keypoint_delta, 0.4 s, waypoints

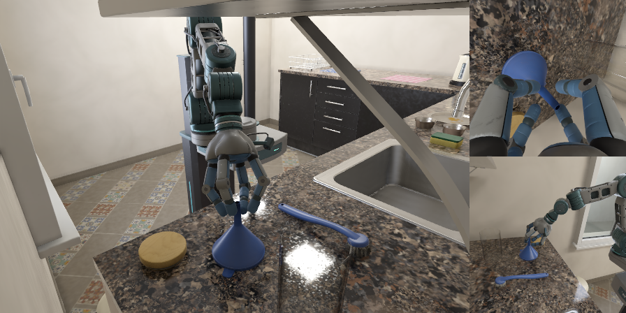R -3 340 517, 9 82 -56, -35 -51 -79, 42, tips 0 -30 157, 31 0 157, 0 31 157, -30 0 157. Camera 450, -1 40 92, 100 3 0

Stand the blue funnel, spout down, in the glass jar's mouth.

R500505498495492487506508512t500508498i488500496m500488496r512500496
